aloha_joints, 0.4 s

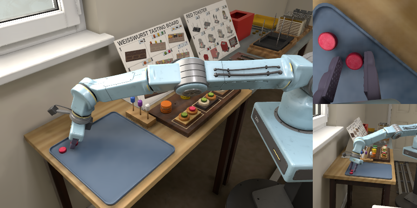R joints -9 83 -37 32 32 59 142, 853 10 21, 37 5 -93, 11 -99 0, 34. Torso joints 505. Camera 586 703 647, -3 -82 -57, -100 3 0
[-0.149, 1.455, -0.645, 0.550, 0.552, 1.038, 2.487, 0.48, 0.505]

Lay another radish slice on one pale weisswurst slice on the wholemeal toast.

[-0.150, 1.455, -0.646, 0.550, 0.552, 1.038, 2.489, 0.38, 0.505]
